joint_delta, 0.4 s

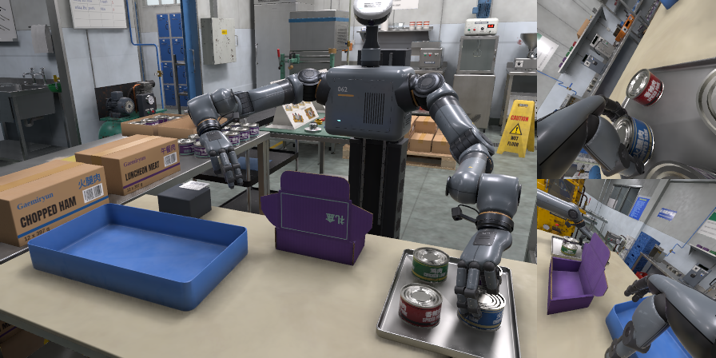R joints 62 50 -43 78 95 -57 -16, 715 -135 1017, 3 26 -97, 66 72 21, 90, tips 17 -6 124, 28 100 125, 6 100 125, -13 40 67. L joints 45 43 -19 52 48 -46 -22, 770 473 888, 21 24 -95, -95 28 -14, 69, tips 17 -5 124, 27 -89 125, 6 -91 125, -13 -41 57. Torso joints 635. Base. Camera 1543 490 1371, -80 -50 -32, -52 85 -2

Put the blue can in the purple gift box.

R500500500500500500500499t500499500i500500500m500500500r500500500 L468545529646490410553485t501477498i499510500m500513499r500500500 B500500500
